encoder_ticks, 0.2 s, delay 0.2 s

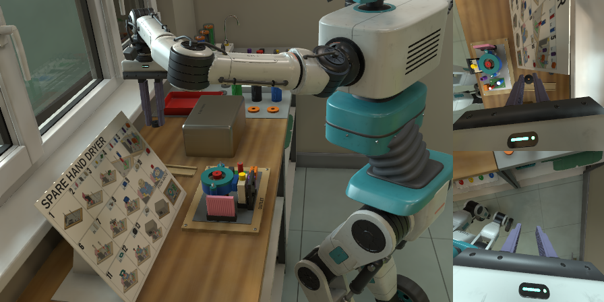R joints 85 80 -67 127 -79 105 -147, 330 -341 211, 0 0 -100, 26 -96 0, 40. L joints 122 65 -115 91 99 -102 148, 439 447 232, -8 11 -99, 81 59 0, 23. Torso joints 312. Base. Camera -516 1074 764, 64 -59 -50, -71 -70 -8
3015,2959,1289,3492,1144,3242,373,40,3439,2793,745,3078,3171,890,3732,23,312,0,0,2048

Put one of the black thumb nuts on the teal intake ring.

3015,2959,1289,3492,1143,3241,373,40,3475,2975,718,3314,3135,871,3869,15,312,0,0,2048
